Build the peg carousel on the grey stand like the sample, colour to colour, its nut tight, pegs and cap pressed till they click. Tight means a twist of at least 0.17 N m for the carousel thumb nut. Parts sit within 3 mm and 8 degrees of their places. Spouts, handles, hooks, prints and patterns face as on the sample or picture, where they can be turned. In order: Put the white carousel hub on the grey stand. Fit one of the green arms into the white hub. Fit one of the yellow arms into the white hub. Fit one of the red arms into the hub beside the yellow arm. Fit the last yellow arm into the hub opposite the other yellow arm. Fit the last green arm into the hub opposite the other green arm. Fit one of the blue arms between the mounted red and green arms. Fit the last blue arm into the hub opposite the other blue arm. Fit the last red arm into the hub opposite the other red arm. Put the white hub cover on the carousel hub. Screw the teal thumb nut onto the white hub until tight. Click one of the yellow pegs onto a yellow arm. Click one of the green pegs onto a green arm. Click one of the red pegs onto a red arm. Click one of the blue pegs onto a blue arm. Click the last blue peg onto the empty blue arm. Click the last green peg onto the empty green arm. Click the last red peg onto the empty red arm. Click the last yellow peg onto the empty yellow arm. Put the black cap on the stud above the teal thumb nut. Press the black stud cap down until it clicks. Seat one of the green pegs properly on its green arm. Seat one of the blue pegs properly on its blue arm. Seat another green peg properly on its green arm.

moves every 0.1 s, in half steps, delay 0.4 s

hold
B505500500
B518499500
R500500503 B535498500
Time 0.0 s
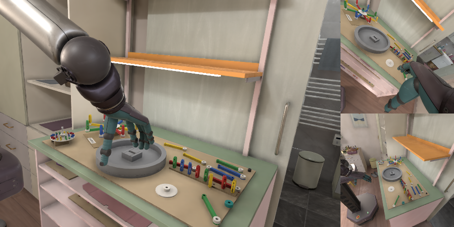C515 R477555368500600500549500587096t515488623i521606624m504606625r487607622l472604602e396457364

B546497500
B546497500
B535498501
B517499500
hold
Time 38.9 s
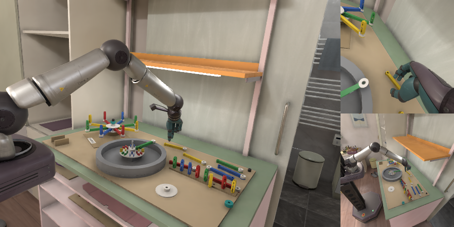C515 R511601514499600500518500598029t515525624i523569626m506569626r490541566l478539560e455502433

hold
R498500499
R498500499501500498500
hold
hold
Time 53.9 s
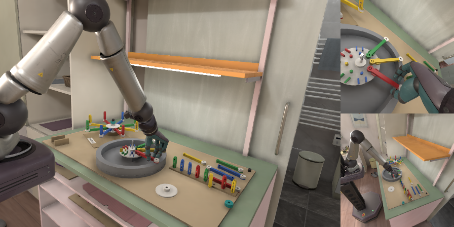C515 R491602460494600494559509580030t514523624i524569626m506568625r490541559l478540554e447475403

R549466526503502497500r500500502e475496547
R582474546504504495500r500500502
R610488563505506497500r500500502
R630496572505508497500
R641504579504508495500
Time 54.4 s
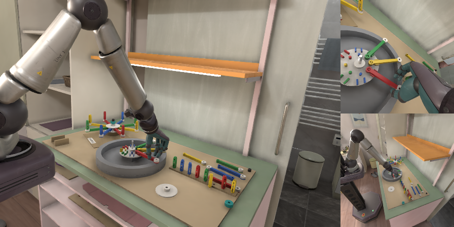C515 R492600460494600494560509580029t515525624i524569625m507569625r490540564l479539559e444474405

R645516580505508494500
R636534578505508494500
R623552569505508494500i500499500
R596556554505506494500
R564546536
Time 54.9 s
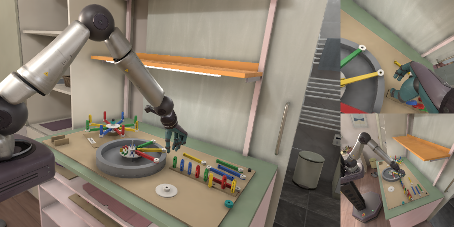C515 R514597473496600497563505577029t515525624i524569625m507569625r490540566l479539559e447482420

R535528517
R515514505
hold
hold
hold
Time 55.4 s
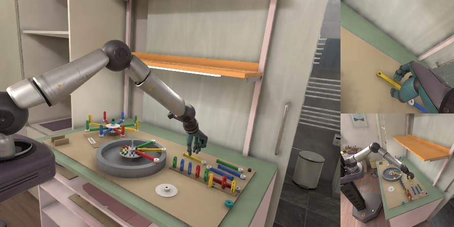C515 R538606487499600500567501575028t515525624i524568625m507569625r490540566l479539559e457504432

hold
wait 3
R498508499t500504500i500496500m500495500
R501516498500502500500
R501524498t500504500i500496500
R500520500t500504500i500496500m500495500
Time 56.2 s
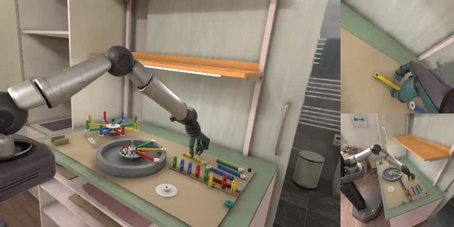C515 R540608488500600500567500574028t515525624i524568625m507569625r490540566l479539559e459506432

R498516499i500496500m500495500
Rt500503500i500496500m500495500
Rt500503500i500495500m500495500
R497500500t500504500i500495500m500495500
Ri500495500m500495500
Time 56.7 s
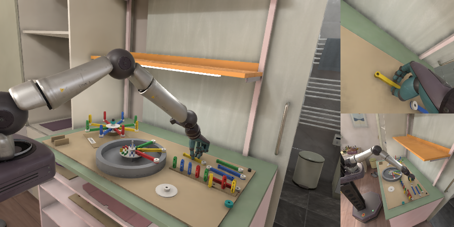C515 R540612488500600500568500574017t515530624i524563625m507562625r490540566l479539559e460509432

Rt499499500i500495500m499500500
R497500497t500505498i499498499m499498498
R497500497t501512496i499496498m499495497r500500497l500500498
R497494497t502517494i498495497m500493496l501500497
R498482499i499494497m500493497r500500497
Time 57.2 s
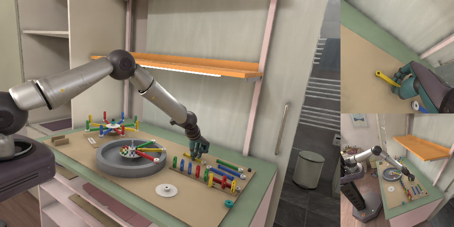C515 R540613488500600500568500574009t515533625i524557626m507556626r490540566l479539559e460509432

R491456498500504500500t501514495i499493497r500500497l501501497
R480422496498512499500t501514496r500500497
R451396492498530499500l500500498e409416538
R420386486498552499500r500500497l500500498e359404566
R392392484500570500500
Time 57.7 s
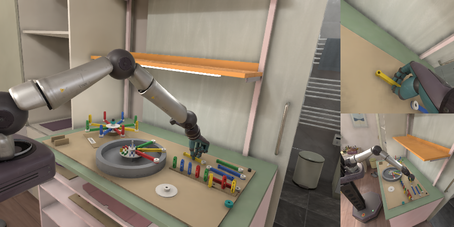C515 R540612488500600500568500574006t515535623i524557625m506556625r490540563l479539557e460509432

R377412481500582500500r500501497l500501498e295444598
R369432477500588500500e286480596
R365456476500592500500e283520596
R358474475498598499500r500501499l500501499e281560592
R349486476498602499500e288586579
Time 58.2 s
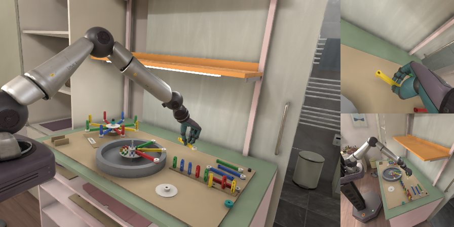C515 R527592486500600500586500551007t515535624i524556625m506556625r490540559l479540553e440493440

R341492474498610499500e303600558
R333492473498614499500r499501499l500501499
R328496471498618499500
R326498472497620500500
R328500471497618500500
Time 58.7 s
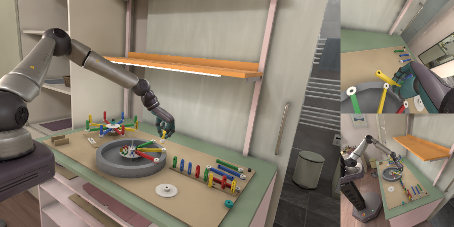C515 R498585482499600501599501486006t515535624i524556625m506556625r490541557l478541552e397496459

R335504471497612500500
R358516475497598500500
R388536480497576503500e469534500
R430558487497550503500e485542508
R462568492
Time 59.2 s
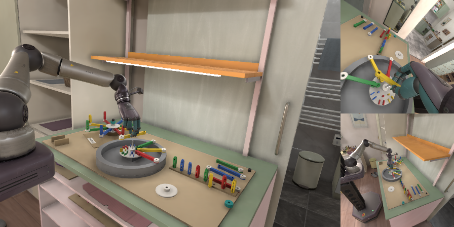C515 R463585476501600502556501417006t515535624i524556625m506556625r490542556l478542551e367512462

R485560495
R497540497500504503500
R500520497502502501500
hold
hold
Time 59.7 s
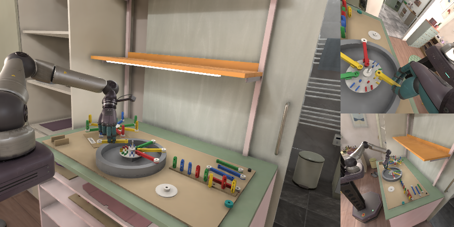C515 R444594473501600500517500401006t515535624i524556625m506556625r490542556l478542551e359520462

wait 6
R503498497
hold
hold
hold
R501502498499498502500
R503506500497498500500
R503510500
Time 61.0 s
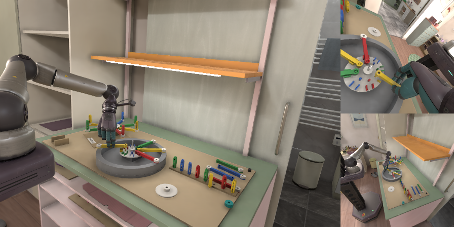C515 R444598473500600500515500401006t515535624i524556625m506556625r490542556l478542551e360522463

R501510498
R501512498
R500514497
R500516497
R500514497
R501510498
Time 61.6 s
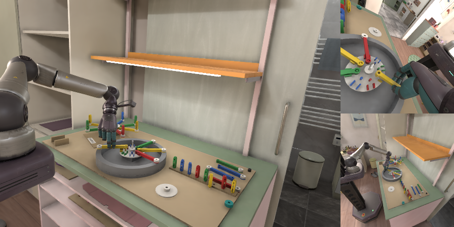C515 R444599474500600499516499401006t515535624i524556625m506556625r490542556l478542551e360523464

R501508498
hold
hold
Rt502511497i498494498m500494498r500501500
Rt501504499i499498499m500498499
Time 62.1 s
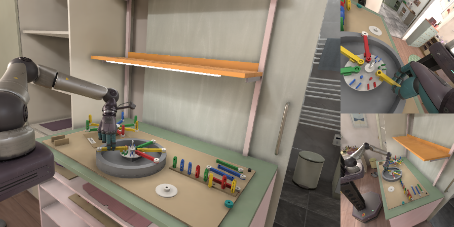C515 R444602474500600499516499401006t515535624i524556625m506556625r490542556l478542551e361524464

Rt500499500i500501500m500501500r500499500
Rt500497500i501503500m500503500r500499500
Rt500495500i501505500m500505500
Rt500490500i500511500m500512500r500500503l500498503
Rt500493500i500509500m500510500r500499503l501497505
Rt500496500i499506500m500506500r500499507l500499503
Rl501498503
Rl501498503
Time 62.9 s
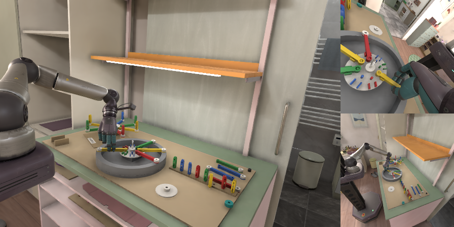C515 R444602474500600499516499401013t515532624i524559625m507559625r490541556l478542551e361525464

Rr500500502l501498503
R500496497r500500502l500500502
R500486497r500500502
R500460497l500501501
R501430498r500500501l500501501
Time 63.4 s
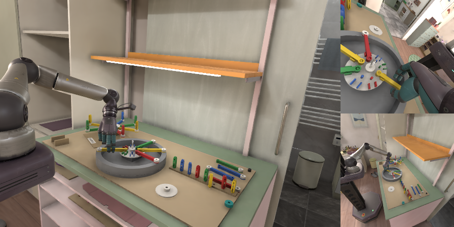C515 R444602474500600499516499401028t515525624i524568625m507568625r490540563l479539556e361525464

R503406497e496458486
R503396497
R501414496l501500501
R500440497
R500468497
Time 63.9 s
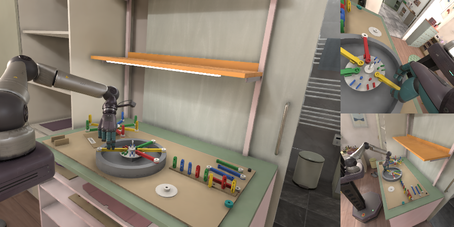C515 R444597474500600499516499401028t515525624i524568625m507568625r490540566l478539559e360522463

hold
hold
hold
hold
B499497500
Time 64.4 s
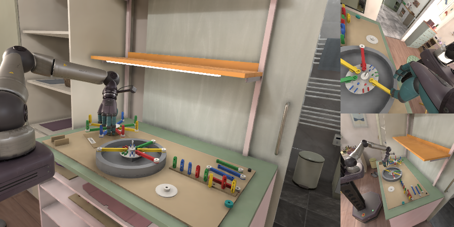C515 R444582474500600499516499401028t515525624i524568625m507568625r490540566l479539560e360514460

B499489500
B497477500
B496464500
B495453500
B494444500
B493437500
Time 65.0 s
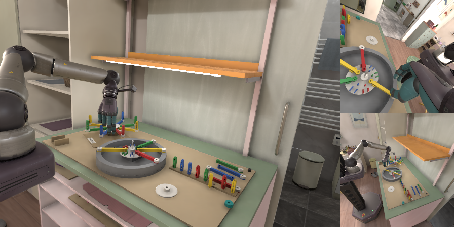C515 R445581473501600499516499401028t515525624i524568625m507568625r490540566l479539560e361514459

B492433500
B493432500
B493432500
B493435500
B493440500
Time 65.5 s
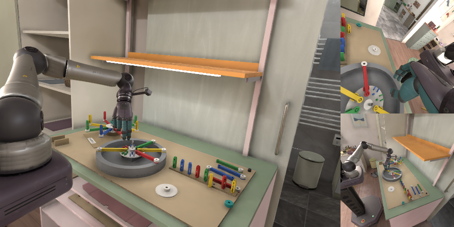C515 R465581459500600499516499401028t515525624i524568625m507568625r490540566l479539560e381514445

B494448499
B496458500
B497469500
B498481500
hold
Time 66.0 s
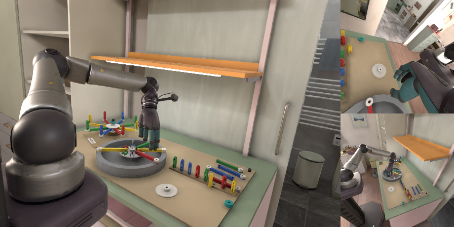C515 R493581439500600499516499401028t515525624i524568625m507568625r490540566l479539560e409514426

hold
hold
hold
hold
hold
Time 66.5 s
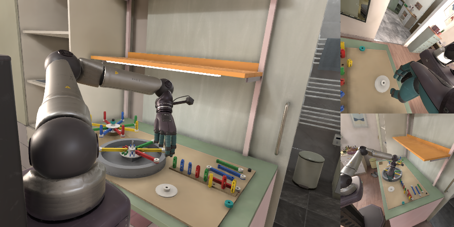C515 R505581430500600499516499401028t515525624i524568625m507568625r490540566l479539560e421514417

E512499
E539498
E570496
E592494
E591494
